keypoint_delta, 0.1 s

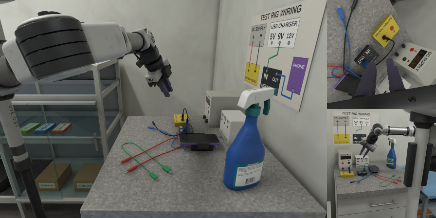R 18 188 740, 38 85 36, 40 -50 77, 20. Base. Camera 373, 0 34 94, 100 0 0

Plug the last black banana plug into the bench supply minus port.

R497504511452500536468500524 B500500500
